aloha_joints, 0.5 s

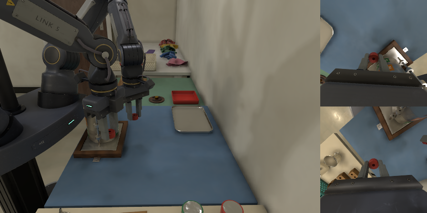R joints -14 35 14 104 -32 55 -123, 425 -59 180, 1 0 -100, 14 99 0, 28. L joints 7 35 24 114 -46 49 19, 407 137 128, 1 -1 -100, -51 -86 0, 29. Torso joints 491. Base. Camera 704 -469 502, -27 85 -45, 95 31 1
[0.116, 0.603, 0.419, 1.996, -0.800, 0.847, 0.333, 0.26, -0.249, 0.609, 0.247, 1.817, -0.563, 0.965, -2.155, 0.26, 0.491, 0.000, 0.000, 0.000]

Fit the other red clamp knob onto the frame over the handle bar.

[0.155, 0.149, 0.349, 2.178, -0.492, 0.945, 0.960, 0.00, -0.254, 0.458, 0.517, 1.975, -0.544, 1.080, -2.701, 0.00, 0.492, 0.000, 0.000, 0.000]
